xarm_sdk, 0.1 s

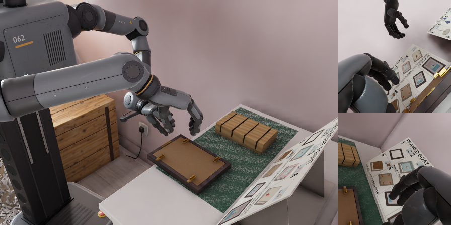R 625 9 236, 15 10 -98, 83 53 18, 40, tips 16 18 124, 26 75 125, 6 75 125, -15 76 121. L 473 196 59, 84 -15 -51, -45 31 -83, 52, tips 17 -12 124, 27 -81 124, 6 -81 125, -13 -40 66. Base. Camera 906 -543 666, -42 73 -53, 86 51 2
right.set_servo_cartesian([624.7, 9.4, 236.3, 169.7, -0.3, 122.8])
right.set_gripper_position(354)
right.move_thumb(16.5, 18.3, 123.6)
right.move_index(26.1, 74.8, 124.6)
right.move_middle(5.6, 74.7, 124.6)
right.move_ring(-15.1, 75.6, 121.2)
left.set_servo_cartesian([473.0, 195.6, 58.6, -121.6, 11.4, -106.9])
left.set_gripper_position(459)
left.move_thumb(16.6, -12.5, 123.8)
left.move_index(26.6, -80.8, 124.5)
left.move_middle(5.6, -80.9, 124.5)
left.move_ring(-13.1, -40.1, 66.2)
base.move(0.0, 0.0, 0.0)

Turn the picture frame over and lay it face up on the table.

right.set_servo_cartesian([625.9, 9.4, 235.4, 169.8, -0.4, 122.8])
right.set_gripper_position(353)
right.move_thumb(16.6, 18.3, 123.6)
right.move_index(25.9, 74.9, 124.6)
right.move_middle(5.6, 74.9, 124.6)
right.move_ring(-15.6, 75.8, 121.2)
left.set_servo_cartesian([466.0, 209.5, 29.4, -109.6, 8.7, -104.8])
left.set_gripper_position(463)
left.move_thumb(16.7, -12.3, 123.8)
left.move_index(27.1, -81.4, 124.5)
left.move_ring(-13.4, -39.9, 66.1)
base.move(0.1, 0.0, 0.0)
